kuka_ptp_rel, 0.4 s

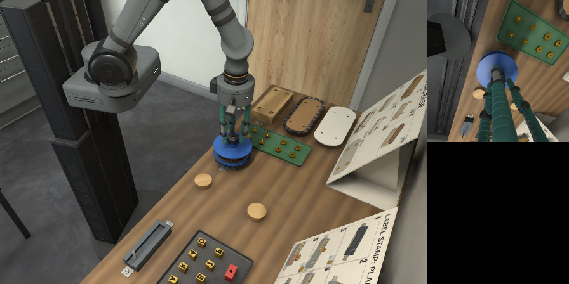R joints 50 -67 28 123 -9 33 -130, 456 -33 100, 0 0 -100, 67 75 0, 45. Torso joints 811. Base. Camera 598 -765 746, -20 72 -67, 96 26 -1

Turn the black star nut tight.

PTP_REL {A1 0.25, A2 -0.23, A3 0.12, A4 -0.16, A5 0.14, A6 0.08, A7 -26.68}
GRIP(23.6)
